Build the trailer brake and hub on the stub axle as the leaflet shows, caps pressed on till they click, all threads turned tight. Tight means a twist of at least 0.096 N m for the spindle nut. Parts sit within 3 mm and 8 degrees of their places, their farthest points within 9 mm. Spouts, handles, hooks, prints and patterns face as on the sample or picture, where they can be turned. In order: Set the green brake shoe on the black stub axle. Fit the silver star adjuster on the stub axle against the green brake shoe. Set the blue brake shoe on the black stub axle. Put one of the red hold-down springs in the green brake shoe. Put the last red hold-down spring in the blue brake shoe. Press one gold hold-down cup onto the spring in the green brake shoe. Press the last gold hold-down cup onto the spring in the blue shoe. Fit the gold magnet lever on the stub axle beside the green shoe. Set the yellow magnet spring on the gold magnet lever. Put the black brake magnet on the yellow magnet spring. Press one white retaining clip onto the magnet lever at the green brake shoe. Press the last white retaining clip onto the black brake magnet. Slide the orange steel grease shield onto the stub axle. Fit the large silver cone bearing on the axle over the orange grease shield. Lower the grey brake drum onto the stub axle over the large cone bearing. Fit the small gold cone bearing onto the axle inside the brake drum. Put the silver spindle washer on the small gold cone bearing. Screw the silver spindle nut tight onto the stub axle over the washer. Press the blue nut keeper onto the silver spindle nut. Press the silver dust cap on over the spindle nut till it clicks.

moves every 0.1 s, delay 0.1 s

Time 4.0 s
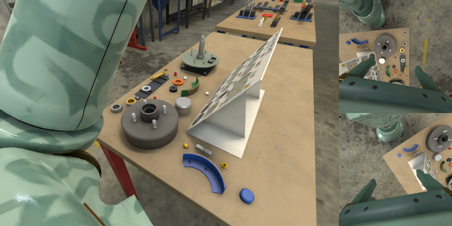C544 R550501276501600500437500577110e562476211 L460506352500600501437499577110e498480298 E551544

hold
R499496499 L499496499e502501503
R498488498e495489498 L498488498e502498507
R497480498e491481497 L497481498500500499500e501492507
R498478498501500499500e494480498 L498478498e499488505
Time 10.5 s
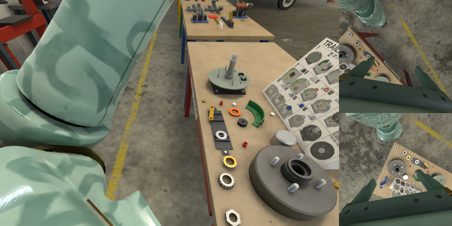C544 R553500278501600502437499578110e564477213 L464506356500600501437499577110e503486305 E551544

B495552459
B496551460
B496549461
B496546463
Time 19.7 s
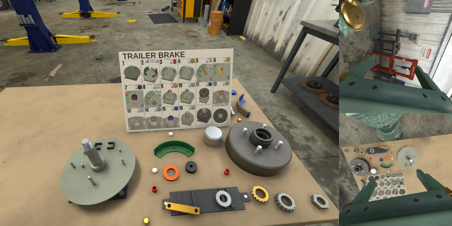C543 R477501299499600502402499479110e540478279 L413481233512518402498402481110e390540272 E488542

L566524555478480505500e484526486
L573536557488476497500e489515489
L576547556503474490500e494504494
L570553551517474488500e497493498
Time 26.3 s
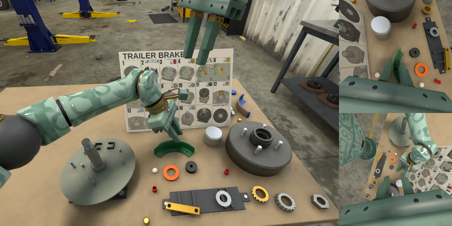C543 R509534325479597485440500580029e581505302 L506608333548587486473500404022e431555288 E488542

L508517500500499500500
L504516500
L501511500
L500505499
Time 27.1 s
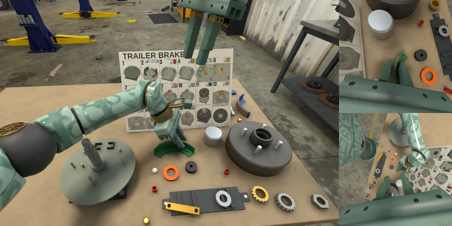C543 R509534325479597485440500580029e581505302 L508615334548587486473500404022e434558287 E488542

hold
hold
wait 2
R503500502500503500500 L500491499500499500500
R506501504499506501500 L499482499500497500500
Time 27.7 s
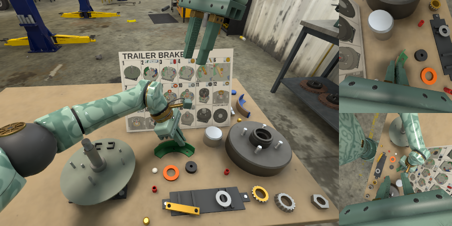C543 R509534325479597485440500580029e581505302 L508615334548587486473500404007e434558287 E488542

R510503507498511502500 L498469499500492500500
R514504510498515503500 L496459497500487500500
R517505513499517503500 L490453493500484500500
R518505513499517504500 L484452489500482500500
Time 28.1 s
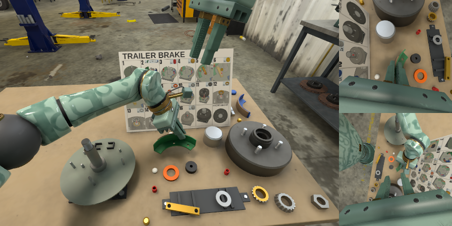C543 R513536328474596486454500589029e586508301 L507602333549587493485500401007e428552288 E488542

R518505513499518504500 L477456485499482499500
R518505514499518504500 L470463481499482499500
R517506514499518504500 L464471477500482500500
R517506514500519504500 L459479474500482500500
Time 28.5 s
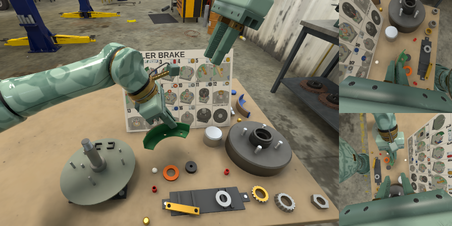C543 R522538336464593494483500599029e597515298 L496582326550586509517500401007e405542281 E488542

R518505514500519504500 L456484475499482500500
R518504513500518504500 L454486477499482500500
R518505514501518504500 L453487481499481501500
R518506514501518504500 L451487485499481501500
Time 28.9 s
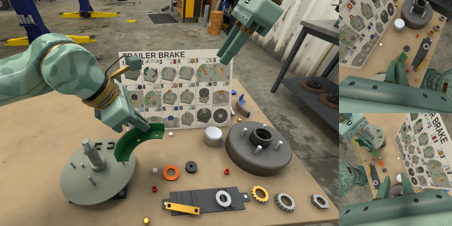C543 R530541342458590505512501599029e605520295 L476575315546586523544500410007e386539269 E488542

R518506513501518504500 L450487489499482500500
R518505513502518504500 L449487494499482500500
R518505514502518503500 L449488499499481501500
R519505514502518503500 L449489502499481501500
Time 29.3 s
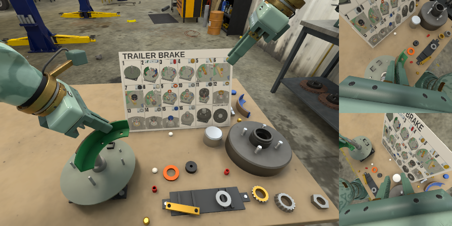C543 R537543348455588517536500593029e610524292 L457570311539586533565500424007e376537257 E488542

R518505514503518503500 L449496505500481500500
R518505514503519504500 L450506505500481500500
R518506514503519503500 L458522504500482500500
R518506514503518503500 L468536504500482501500
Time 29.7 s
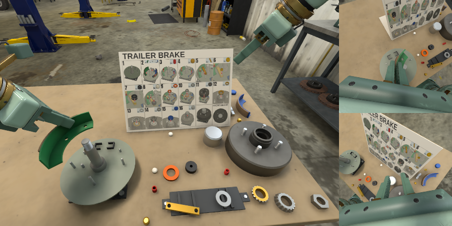C543 R545546355457584533561500579029e615527288 L435568313528586542584499446007e367537242 E488542

R518506514503518503500 L480543503499482501500
R519507514504518502500 L490542501499484500500
R518510514504518502500 L496532500500488500500
R518514513504518502500 L499521499500492500500
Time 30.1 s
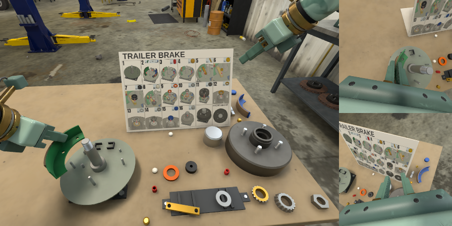C543 R553549361465581548580500560029e618530284 L425586314515587547595500469007e365544237 E488542

R518520513504519501500 L500510499
R518526514504519501500 L500502499
R517535513504517501500
R516544511504516501500
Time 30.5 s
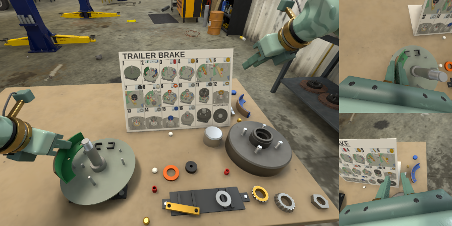C543 R561560369480576562595500531029e621536282 L425592314512587548597500476007e366547238 E488542

R514549509504513501500
R509551506503509500500
R506549503502506500500
R503545501501503500500e499511501
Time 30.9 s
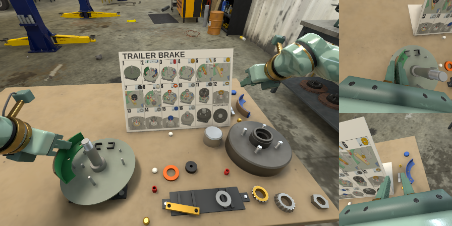C543 R566582373490573568599500514029e621543282 L425592314512587548597500476007e366547238 E488542

R502534500e499506501
R501522500
R500510499500501500500
R500502499
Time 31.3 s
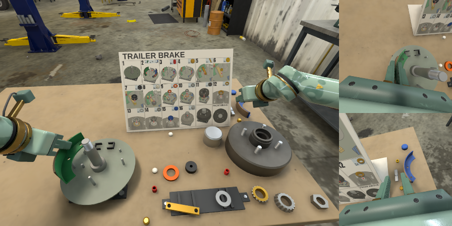C543 R567595373491573568599500513029e620545282 L425592314512587548597500476007e366547238 E488542

hold
hold
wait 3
L500504499
R500500500 L500508499
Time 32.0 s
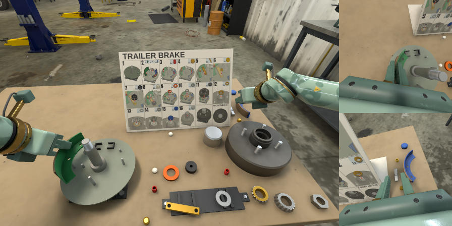C543 R567596373492573568599500512029e620545282 L425592314512587548597500476007e366547238 E488542

R499506503 L500509499
R498514507500499500500 L500509499500499500500
R497522511 L500511499
R496526513 L500512499
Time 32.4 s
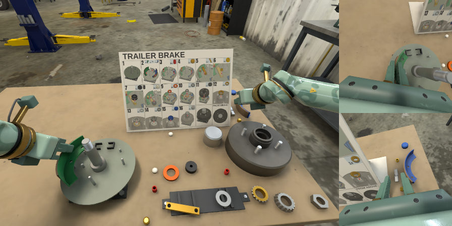C543 R566600376491573568599500513029e618548285 L425597314511587548597500477007e366549238 E488542

R497528514501499499500 L500511499
R497527512 L500509499
R498522507 L500507500
R500516503 L500506500
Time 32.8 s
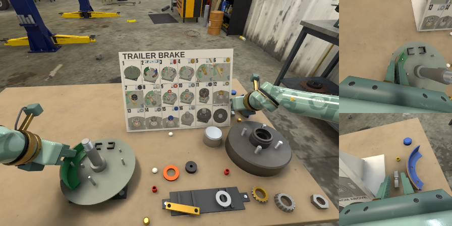C543 R565612381491572568599500514029e613553289 L424602314511587548597500477007e366551237 E488542

R500508500 L500504499
hold
hold
R500499500500500500480
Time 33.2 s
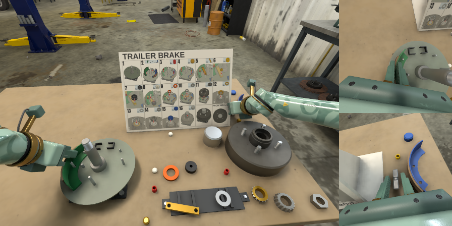C543 R564616382491572568599500513029e613554290 L424602314511587548597500477007e366551238 E488542

hold
hold
hold
R500499500500500500495
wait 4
L500501499500500499510
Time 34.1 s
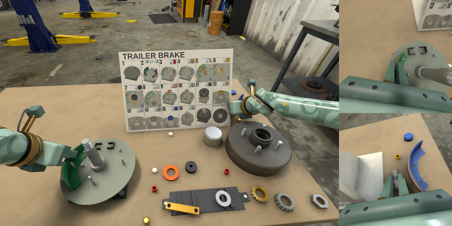C543 R565616382491572568599500514014e613554290 L424602314511587548597500477007e366551238 E488542

R500498500 L500499499500500499506
R500491499 L500492500
R500482498 L500485499
R501470492499499500500 L500477499500501501500
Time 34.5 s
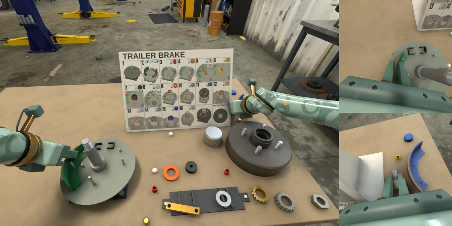C543 R565614382491572569599500514014e613553289 L425601314512587548597499477013e366551237 E488542

R503461484499498500500 L498471500500502501500
R505458474498496500500e519479480 L489473502500503500500
R505459468498495500500 L479481505500503500500
R497465467498493500500 L472492508500503500500e495493486
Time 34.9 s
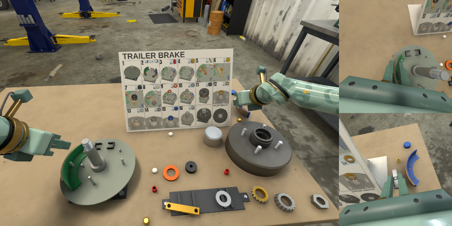C543 R566596373488573567598500518014e621544281 L421589314513587548596500473013e364546235 E488542

R486473470498491500500 L470501509500503500500
R469486475499487500500 L476504507501503500500
R454497480500484500500 L484504504
R447502482500482500500 L492501502
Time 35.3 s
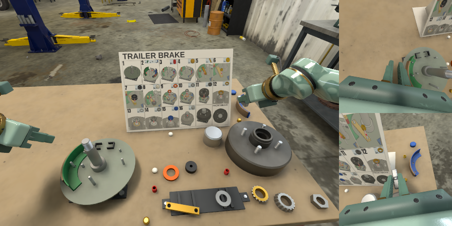C543 R560587362480574564595500530014e624542277 L411589318516587548595500469013e363545231 E488542

R445503482500481501500 L498500500
R444502482500481501500e483500522
R445503482500482501500e481500523
R445503482500482501500e478502524
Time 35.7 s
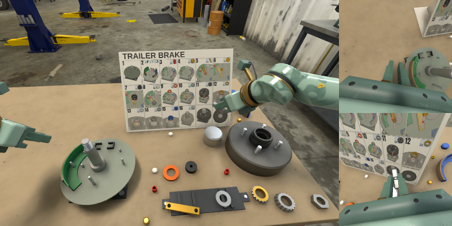C543 R536588354463574556583500556014e618543286 L409590318516586548595500469013e363545230 E488542

R446503481500482501500e476502524
R446502482500482500500
R446502482500482500500
R446503482500482501500
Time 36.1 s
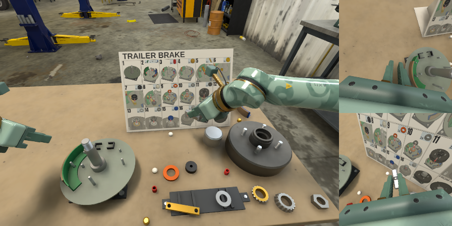C543 R508590345448574542562500578014e604544299 L409590318515586548595500469013e363545230 E488542

R446502482500482501500
R447502483500482501500e463502521
R447503483500482501500e461501519
R447503483501482501500e458503517
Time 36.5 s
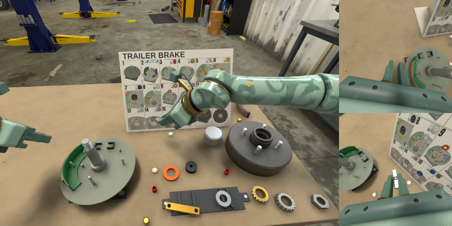C543 R484591337438574526538500592014e587546309 L409590318515586548595500469013e363545230 E488542

R447502482500482501500e456504514
R447502483500483501500e454504512
R448503483500483501500
R451504484500484501500
